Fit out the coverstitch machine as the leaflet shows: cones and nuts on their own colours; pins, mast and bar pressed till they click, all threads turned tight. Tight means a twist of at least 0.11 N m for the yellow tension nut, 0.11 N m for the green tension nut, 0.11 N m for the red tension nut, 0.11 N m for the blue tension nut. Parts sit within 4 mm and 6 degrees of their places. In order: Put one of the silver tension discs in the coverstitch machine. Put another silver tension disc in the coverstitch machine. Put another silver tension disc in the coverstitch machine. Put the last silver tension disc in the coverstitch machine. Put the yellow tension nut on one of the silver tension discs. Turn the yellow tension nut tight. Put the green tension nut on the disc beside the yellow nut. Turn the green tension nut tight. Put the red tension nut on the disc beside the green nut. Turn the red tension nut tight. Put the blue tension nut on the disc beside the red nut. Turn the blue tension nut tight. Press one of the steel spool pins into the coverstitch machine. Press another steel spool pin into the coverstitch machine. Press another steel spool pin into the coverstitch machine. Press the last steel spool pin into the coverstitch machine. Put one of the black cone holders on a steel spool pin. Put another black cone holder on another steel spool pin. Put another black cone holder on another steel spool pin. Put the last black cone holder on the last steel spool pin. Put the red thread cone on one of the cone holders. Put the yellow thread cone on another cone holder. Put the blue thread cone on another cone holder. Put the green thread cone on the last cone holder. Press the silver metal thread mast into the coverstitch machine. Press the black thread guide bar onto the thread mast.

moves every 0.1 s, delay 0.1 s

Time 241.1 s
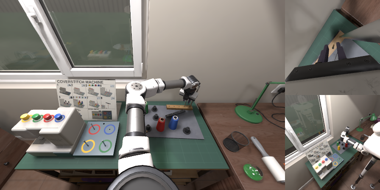C542 R584640395522594526576500435026e493571338 E500542

R500513500
R500505500500501500500
hold
hold
R500499500500500500474
hold
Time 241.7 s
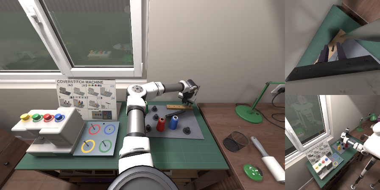C542 R584646395522594526576500435026e493575338 E500542

R500500500
hold
hold
hold
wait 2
R500489500
